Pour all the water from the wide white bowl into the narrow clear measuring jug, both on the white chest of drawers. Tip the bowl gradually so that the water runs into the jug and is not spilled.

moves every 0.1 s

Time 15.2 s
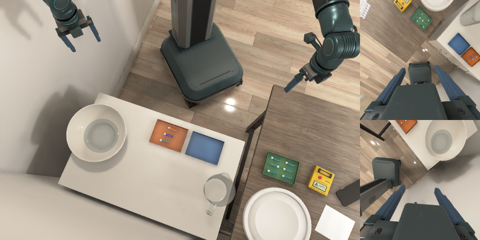C576 R419712371501600501410501456080e437649388 L598712333500600500410500456080e596649359

R501498501 L501499501
R501498499499501500500 L499499497499501500500
R501498495497503500500 L497499492497501500500
R500498490495505499500 L494498484494502499500
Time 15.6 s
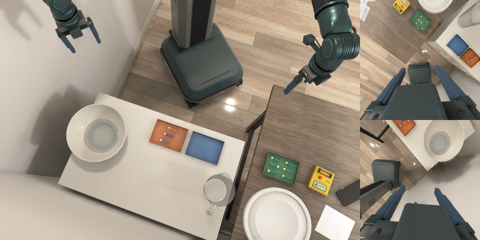C576 R419712369501600498409500459080e437649388 L597712331500600497410499457080e596649358

R500498485493507499500 L492498477492504498500
R499497479490510499500 L488497469490505498500
R499495475488512498500 L485496462488506498500
R497494473487512498500 L482494459487506497500
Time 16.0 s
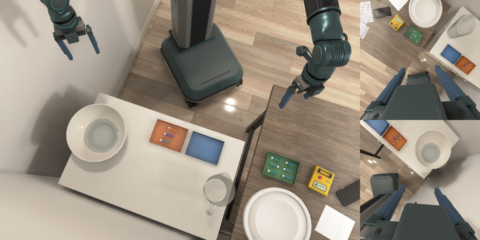C576 R419711361502599485404497471080e436649387 L592711318503599484407497464080e590649354

R495493472487513498500 L480492459487507497500
R494491473487513498500 L479491460487507497500
R494490474487513498500 L478489460486506498500
R492488475487513499500 L478487461486506498500
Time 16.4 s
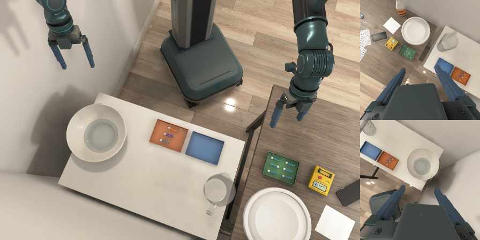C576 R416708347499594465400497493080e435649386 L582707298504593463403494475080e581649348

R491487475487513499500 L476486462486507497500
R489486476487513498500 L475485463486507497500
R488485477487512498500 L473484464486507498500
R487484478487513498500 L473482465486506498500
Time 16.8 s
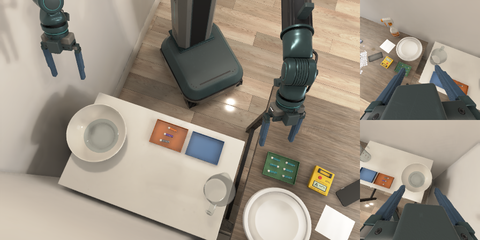C576 R411703336493586449401500512080e433649386 L570702281503584445401495486080e572649342

R486483479487513499500 L471481467486506497500
R485482480487513499500 L470480468486507497500
R484481482487513498500 L469479469486507497500
R483480484486513498500 L469478471487507498500
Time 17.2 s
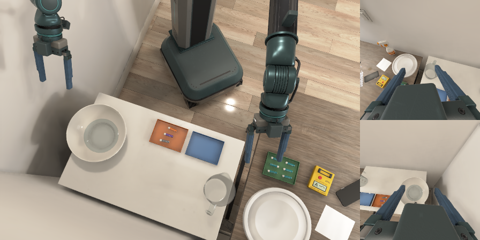C576 R404696328484575436405506531080e432649385 L557694267501571430400498497080e562649337

R482479485487513499500 L467477473486507498500
R481479487487513499500 L465475474486506498500
R480478488487513498500 L465475476486506497500
R479478490487513498500 L464474478486507497500
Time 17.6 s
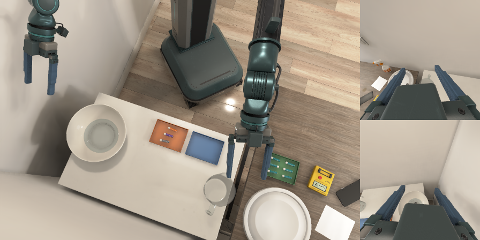C576 R395689321472562427413516547080e431649384 L542685256496556417400502506080e552649333

R479478492487513499500 L463474480486507497500
R481479495488511499500 L465475483488506498500
R484482497490510499500 L470478486489505499500
R487485498492508499500 L477482491491504499500
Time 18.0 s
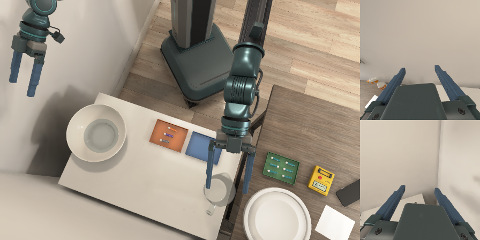C576 R387682319461551423422526557080e430649383 L527676248490542410401506514080e542649330

R491488499494506500500 L484486494494503499500
R495492501496503500500 L490490498496502499500
R499495501 L496494500
hold
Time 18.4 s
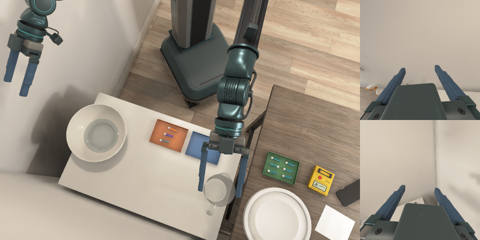C576 R385679318458548423424529559080e429649383 L524673247488538408402509516080e539649329

hold
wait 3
R501500502 L501500502
R501503502e500505499 L501504502e500505500
R500507502e500510499 L501508501e499510499
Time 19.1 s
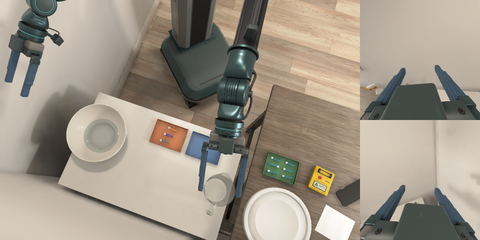C576 R385680318458548423424529559080e430650383 L524674247488538408402508516080e539650329

R500511501e500513499 L501511501e499513499
R501515501e500517499 L500514501e499517500
R501518502e500520499 L500518502e499520500
R501521502e500522499 L501521502e499522499
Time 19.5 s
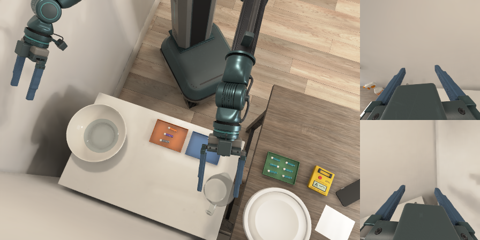C576 R385688318458548423424529559080e430657383 L524682247488538408402508516080e539657329

R500524502e499522498 L501524502e500522499
R501527501e498522497 L501527501e499522497
R501526501e499522497 L501526501e499522498
R501524501e499522498 L501524501e499522499
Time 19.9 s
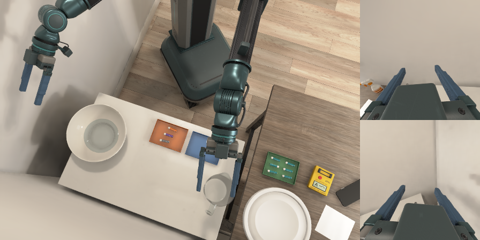C576 R385700318459549423425529559080e429667383 L524693247488540409402508516080e539667328

R500522502e500522499 L501522502e499522500
R500523502e499522499 L500523502e499522500
R500523502e500522499 L500523502e499522499
R501523501e500522499 L500523501e499522499
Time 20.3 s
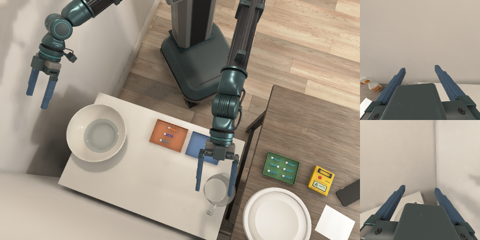C576 R385708318459549423425529559080e429677383 L524702247488540409402508516080e539677328

R501523501e500522499 L501522501e500522499
R501523501e500522499 L501523502e500522499
R500523502e500522499 L501523502e500522500
R500523502e500522499 L501523501e499522499
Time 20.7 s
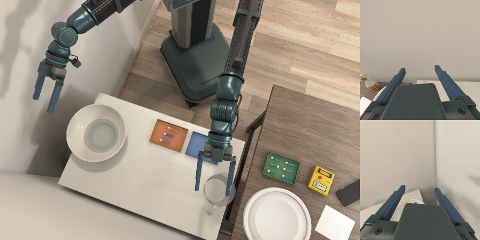C576 R385718318459549423425529559080e429687383 L524712247488540409402508516080e539687329

R501524502e500522499 L501523501e499522499
R501524501e500522499 L501524501e499522499
R501522501e500522499 L500522502e499522500
R500522501e500522499 L500522502e499522500
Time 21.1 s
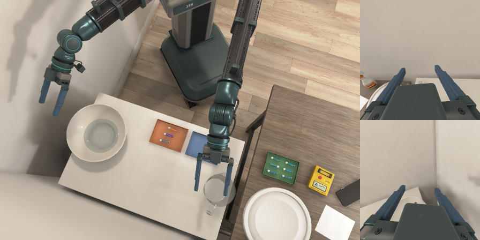C576 R385728318459549423425529559080e429697383 L524722247488539409402508516080e539697328

R500522502e500522499 L500522502e499522500
R501523502e500522499 L501523501e500522499
R501524501e500522499 L501524501e500522499
R501523501e500522498 L501523501e500522499
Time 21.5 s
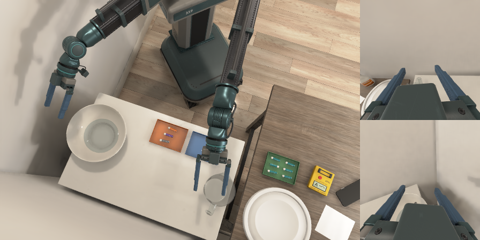C576 R385740318459549423425529559080e429707383 L524733247488540409402508516080e539707328

R500523501e499522499 L500523501e499522499
R500522501e500522499 L500522501e499522500
R500522501e500522499 L501522501e500522500
R501523502e500522499 L501523502e500522500
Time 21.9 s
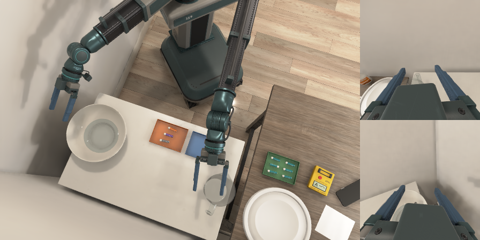C576 R385749318459549423425529559080e429717383 L524743247488539409402508516080e539717328

R501524502e500522499 L501523502e500522500
R501523501e500522499 L500522501e499522500
R500523501e500522499 L500523501e499522499
R500522501e500522499 L500522501e500522500
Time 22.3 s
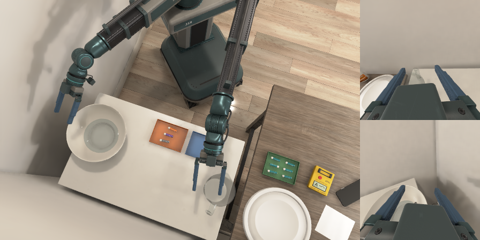C576 R385759318459549423425529559080e429727383 L524753247488539409402508516080e538727328

R500520502e500522500 L501520501e500522500
R501516502e501522501 L501516501e500522501
R501512501e501516500 L501512502e500516501
R501507501e500510499 L500507502e500510500
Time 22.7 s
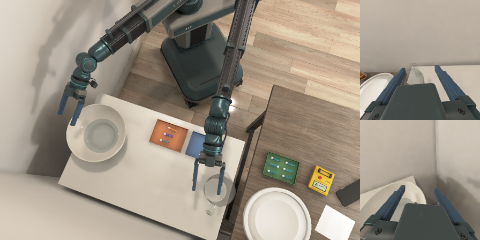C576 R385766318458548423424529559080e430736383 L524760247488538408402509516080e539736329

R500503501e500505499 L500503501e499505500
hold
hold
hold
L501504501503500500500
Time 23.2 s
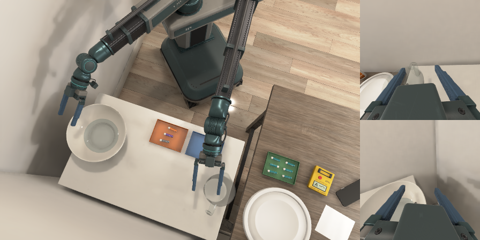C576 R385767318458548423424529559080e429737383 L524761247488538408402508516080e539737329

L500511500506500499500
L500518500510500498500
L500523501513500498500
L500522501513500498500
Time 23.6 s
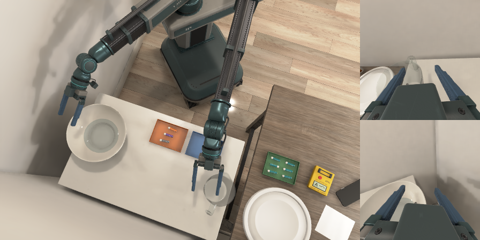C576 R385767318458548423424529559080e429737383 L523769246489550414402508517080e538737325

L500518502511500498484
L501513503508500498500
L501509503506500499500
hold
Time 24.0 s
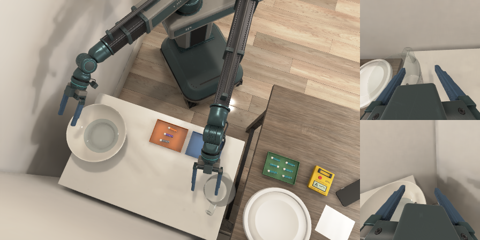C576 R385767318458548423424529559080e429737383 L524776247491561421402508518074e537737321

hold
hold
L500498501500500500460
L500498501500500500460
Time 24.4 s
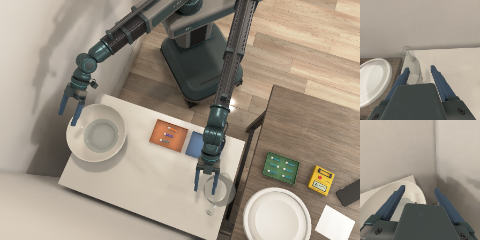C576 R385767318458548423424529559080e429737383 L524776247491561422402508518050e537737321

L500498501500500500460
L501498501500500500464
hold
hold
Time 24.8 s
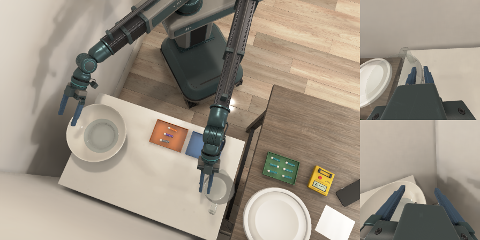C576 R385767318458548423424529559080e429737383 L524776247491562422402509518014e537737320

L500498501
R501498501
hold
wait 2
L500494504498500500500
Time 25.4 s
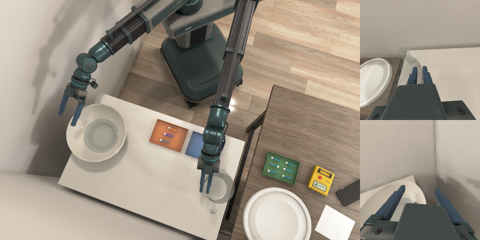C576 R385767318458548423424529559080e429737383 L524776247491562422402509518014e537737320

L500491507496500501500
L501491511
L502494514498500500500
L501496516
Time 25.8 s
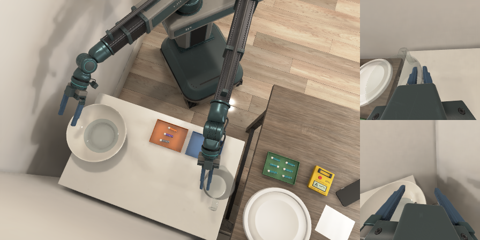C576 R385768318458548423424529559080e429737383 L524774251490558419402508518013e537737326

L501497516
L501499513501500499500
L501501509502500499500
L501503506503500499500
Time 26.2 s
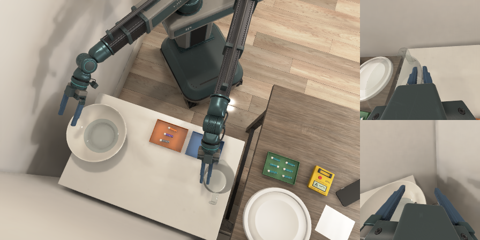C576 R385767318458548423424529559080e429737383 L524775256491559420402509518013e537737331

L501504503503500500540
L501502501502500500540
L501499501501500500540
L501498501500500500540
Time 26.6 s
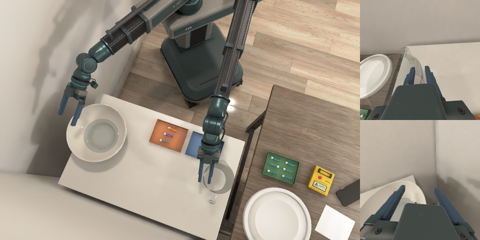C576 R385767318458548423424529559080e429737383 L524776256491562422402508518026e537737330

L501497501500500500540
L500498501500500500532
hold
hold
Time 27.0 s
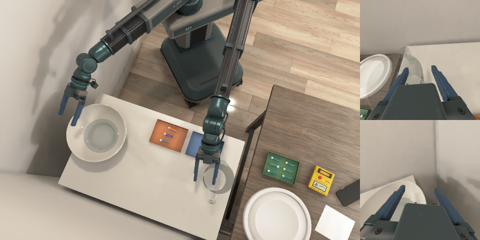C576 R385767318458548423424529559080e429737383 L524776256491562422402508518069e537737330

L501497501
hold
hold
hold
L500486499494500501500
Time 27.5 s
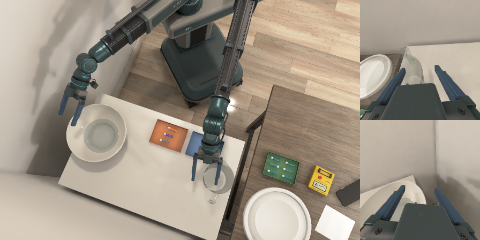C576 R385767318458548423424529559080e429737383 L524776256491562422402508518079e537737330

L499474498487500502500
L494467498484501504500
L487465499483502505500
L476471501487504505500
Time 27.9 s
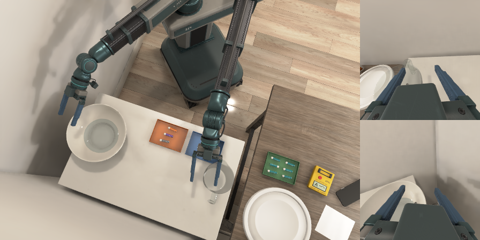C576 R385767318458548423424529559080e429737383 L521765255487544411402507518079e537737335

L463479504492506505500
L452487504496507506500
L447491505498508507500
L444493507499509507500
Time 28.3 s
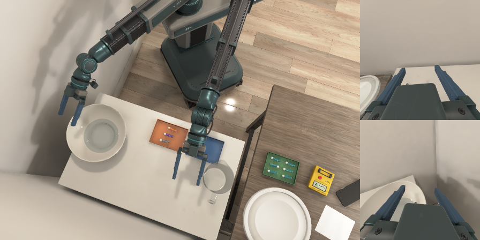C576 R385767318458548423424529559080e429737383 L502759256475535410404500527079e527737337

L443494509500510507500
L443495511501510507500
L444496513502510506500
L443497515503510506500
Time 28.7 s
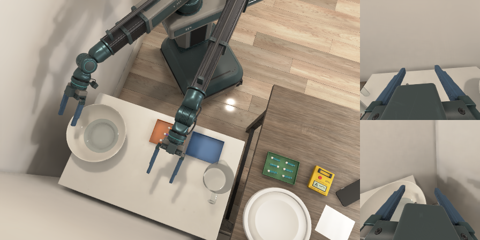C576 R385767318458548423424529559080e430737383 L477758260459533415409491540079e514737337

L444499518504510506500
L445502520506510505500
L446505523507510504500
L448508526508510503500
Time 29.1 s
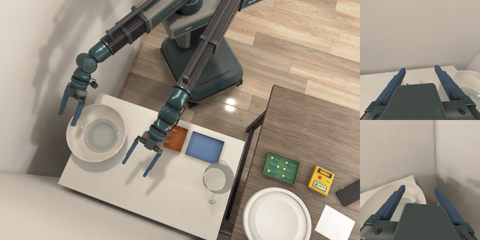C576 R385768318458548423424529559080e430737383 L453760268445536424417480551079e501737338

L450509527509509502500
L458510525509508501500
L466510523508507499500
L476509519506505498500
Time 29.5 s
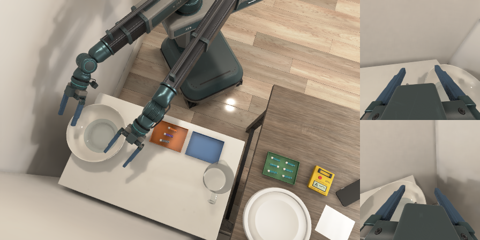C576 R385768318458548423424529559080e430737383 L435765279436543436423472558079e489737340

L485507514505504498500
L494504508
L498500503
L500498501501500500500
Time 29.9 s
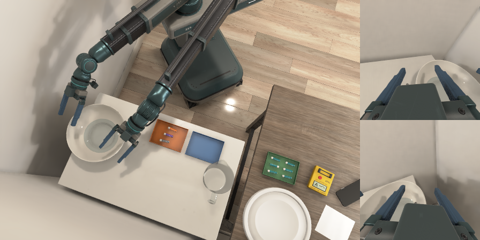C576 R385768318458548423424529559080e430737383 L430767283435548441425471559079e485737341

hold
hold
L501497501500500500500
R500500501 L501500501
R501506501e500508499 L501506501e499508500
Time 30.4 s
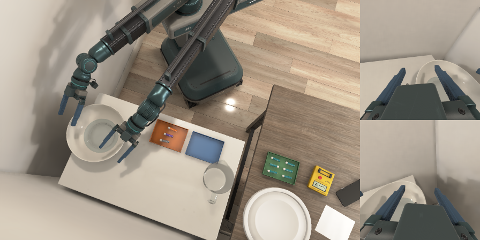C576 R385768318458548423424529559080e429737383 L430767283435548441425471559079e486737341

R501514501e500516499 L500514501e499516500
R501521501e499521498 L500521501e498521499
R500526501e498523497 L500526501e498523498
R500526501e498522497 L501526501e498522498
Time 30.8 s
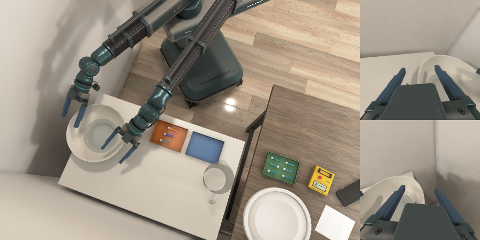C576 R385775318458548423425529559080e429746383 L430775283435548441425471559079e485746341

R501524501e499522498 L501524501e499522499
R501521501e500522499 L501521501e499522500
R500516501e501522500 L501516501e501522501
R500507501
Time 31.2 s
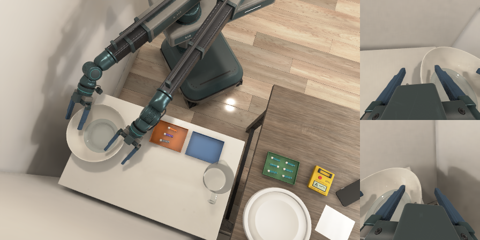C576 R385785318459549423425529559080e429756383 L430785283435549441425471559079e485756341

hold
hold
hold
hold
R499498499500501500484 L498498500500500500485
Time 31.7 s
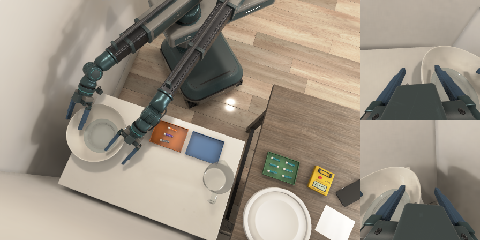C576 R385787318458548423424529559080e429756383 L430786283435548441425471559079e486756341

R498498498500501500460 L497498499500500500460
R498498499500500500460 L497498499500500500460
R500498500500500500460 L499498501500500500460
R501497501500500500460 L500498501500500500460
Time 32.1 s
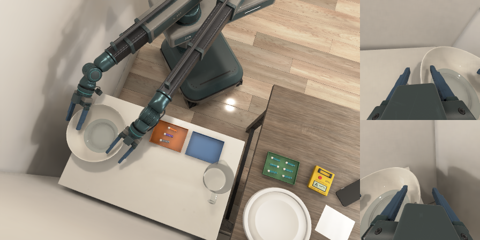C576 R384787318458548423425529559060e429756382 L429787282435548441425471559047e484756340

R501497501500500500460 L501498501500500500460
R500498501500500500460 L501498501500500500460
R500498501500500500460
hold
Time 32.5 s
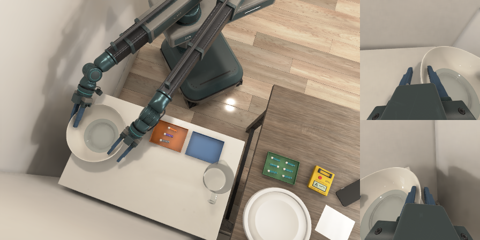C576 R384787318458548423425529559018e429756382 L429787282435548441425471559039e485756340

hold
R499498500
hold
hold
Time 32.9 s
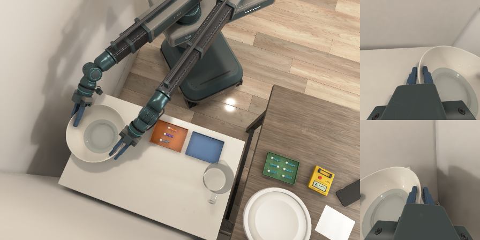C576 R385786318459548423424529559017e429756383 L429786283436548440424471558016e483756341

R498499500
hold
hold
R498498500 L503497499
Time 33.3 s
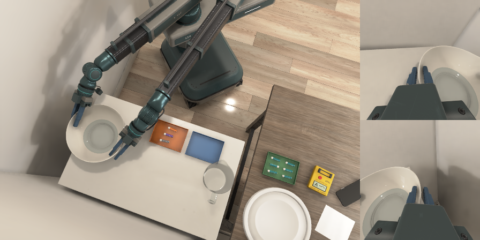C576 R385786318459548423424529558017e429756383 L429786283436548440424471558016e483756341

R498495500e499497500 L503494499e504497498
R498491500e499492500 L503489499500501501500e504492498
R498484501e499487499 L503482499e504487497
R500479503e501482499 L503477501e501482500
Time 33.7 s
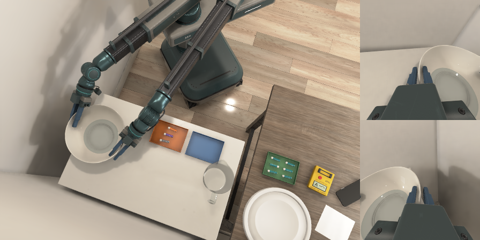C576 R384784317460548422424529557017e428753383 L429784282435548442425472560014e485753340

R500475503e501479499 L503473501e500479501
R499472503e501478499 L502470501e500478502
R499468503e502477501 L502466501e501477503
R499468503e502477501 L503466501e501477503
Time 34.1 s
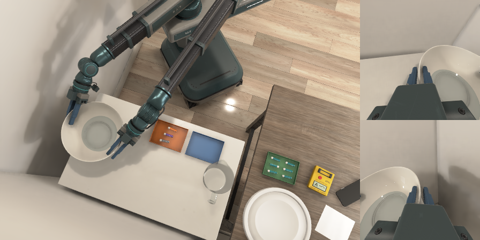C576 R384773317459546421423529557017e429743383 L429774282434547441426471561014e485743340

R499470503e501478500 L503468501e501478502
R499472503e501478499 L502470501e499478501
R499472503e501478499 L502469501e499478501
R499472503e501478499 L502470500e500478501
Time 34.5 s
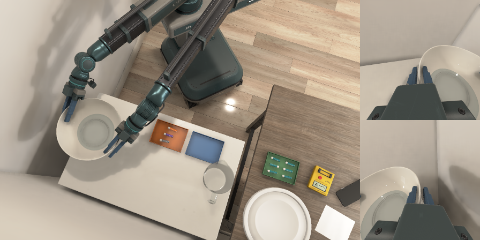C576 R384763317459546421423530557017e429733383 L429763282434546441426471561014e485733341

R499472503e500478498 L502470500e499478501
R499473502e500478498 L503470501e499478501
R499473502e500478498 L503470501e500478502
R499472503e501478499 L502470501e499478501
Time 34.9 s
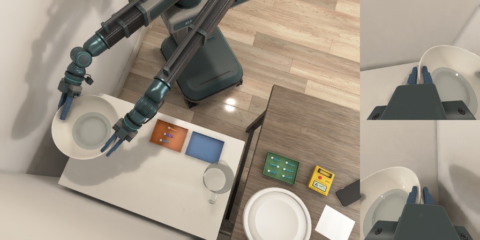C576 R384753317459546421423530557017e429723383 L429753282434546441426471561014e485723341

R499472503e501478499 L502470501e499478501
R499472503e501478499 L503470501e499478501
R499473503e500478498 L503470501e499478501
R499473503e500478498 L502471501e499478501
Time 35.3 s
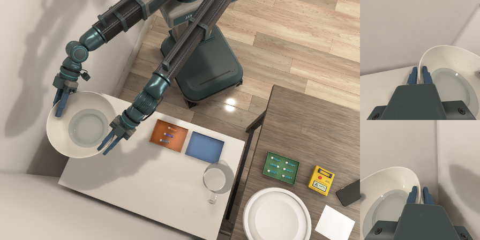C576 R384744317459546421423530557017e429713383 L429744282434546441426471561014e485713341

R499472503e501478499 L502470501e499478501
R499473503e501478498 L503470501e499478501
R499473503e501478498 L503471501e499478501
R499472503e501478498 L502470501e499478501
